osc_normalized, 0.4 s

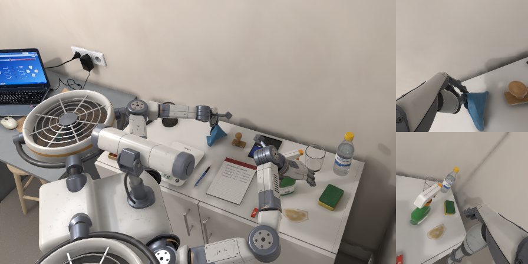R 531 9 232, 0 0 -100, 100 0 0, 96, tips 15 -12 123, 21 106 124, 4 106 125, -13 107 122, -28 104 102. L 412 528 88, 4 10 -99, -45 -89 -10, 0, tips 18 -50 120, 26 -58 126, 4 -44 120, -10 -43 56, -22 -42 51. Camera 95 -703 1303, 14 70 -70, 95 -29 -10

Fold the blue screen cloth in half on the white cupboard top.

[0.000, 0.000, 0.000, 0.000, 0.000, 0.000, -1.00, 0.000, 0.000, 0.000, 0.000, 0.000, 0.000, 0.000, 0.000, 0.000, 0.000, 0.000, 0.000, 0.000, 0.000, 0.000, 0.164, -0.116, -0.228, -0.071, 0.043, -0.166, 1.00, 0.000, 0.000, 0.000, 0.000, 0.000, 0.000, 0.000, 0.000, 0.000, 0.000, 0.000, 0.000, 0.000, 0.000, 0.000]
